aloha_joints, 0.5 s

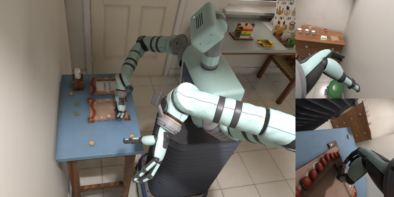R joints 41 59 -59 118 78 -46 -35, 399 -121 10, 35 5 -94, -15 99 0, 9, tips 15 24 90, 15 54 91, 6 37 57. L joints 40 139 -8 127 -116 88 -40, 425 412 479, 83 -2 -55, 16 -95 28, 81, tips 13 10 103, 18 -89 104, 3 -89 105. Torso joints 215. Base. Camera 512 722 1023, -22 -67 -71, -98 17 13
[0.704, 2.419, -0.142, 2.220, -2.031, 1.540, -0.694, 1.00, 0.013, 0.010, 0.103, 0.018, -0.089, 0.104, 0.003, -0.089, 0.105, 0.708, 1.036, -1.032, 2.054, 1.360, -0.802, -0.610, 0.11, 0.015, 0.024, 0.090, 0.015, 0.054, 0.091, 0.006, 0.037, 0.057, 0.215, 0.000, 0.000, 0.000]

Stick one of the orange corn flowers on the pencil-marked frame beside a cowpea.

[0.703, 2.419, -0.142, 2.220, -2.031, 1.540, -0.694, 1.00, 0.013, 0.010, 0.103, 0.018, -0.089, 0.104, 0.003, -0.089, 0.105, 0.702, 1.028, -1.036, 2.045, 1.351, -0.796, -0.617, 0.15, 0.015, 0.021, 0.091, 0.015, 0.055, 0.091, 0.006, 0.037, 0.057, 0.215, 0.000, 0.000, 0.000]
